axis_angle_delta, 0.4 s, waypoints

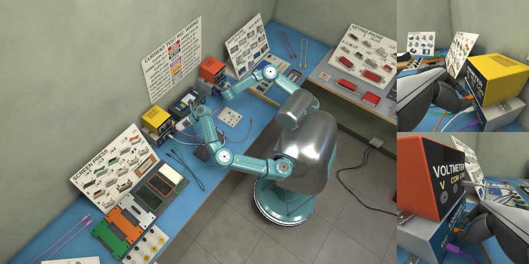R 721 -209 42, 63 -11 -77, -17 -98 0, 0, tips 13 37 124, 16 56 125, 7 45 62. L 781 257 144, 62 -9 -78, -14 -99 0, 1, tips 16 -35 125, 16 -57 125, 7 -45 62. Base. Camera 221 945 1474, 27 -46 -85, -87 -49 -1

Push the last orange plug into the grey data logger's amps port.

right position: 0.6 -0.1 -0.2; rotation: 0.22 -0.81 0.54 0.4; gripper: 0.0; thumb: 0.9 2.9 -1.3; index: 0.6 -3.0 -1.5; middle: 0.0 -0.1 0.1
left position: 0.9 -0.2 -0.1; gripper: 0.0; thumb: 0.1 -0.8 -0.2; index: 0.1 0.8 -0.3; middle: 0.0 0.0 0.0
base: 0.0 0.0 0.0
